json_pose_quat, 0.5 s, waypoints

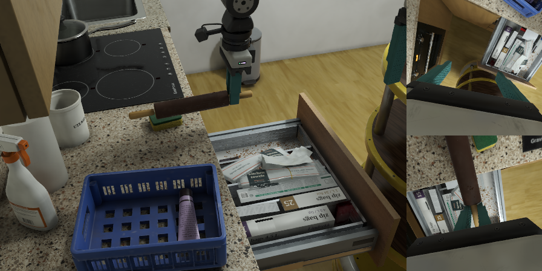R 601 -270 276, 3 -5 -100, -14 -99 4, 16. L 499 176 516, 0 0 -100, 0 -100 0, 110. Camera 966 552 865, -25 -74 -62, -93 36 -5
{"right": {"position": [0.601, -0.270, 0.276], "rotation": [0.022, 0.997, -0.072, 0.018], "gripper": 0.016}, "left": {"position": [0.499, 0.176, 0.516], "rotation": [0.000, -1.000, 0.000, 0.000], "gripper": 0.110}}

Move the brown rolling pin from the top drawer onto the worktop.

{"right": {"position": [0.715, -0.248, 0.263], "rotation": [0.004, 0.997, -0.073, 0.021], "gripper": 0.000}}
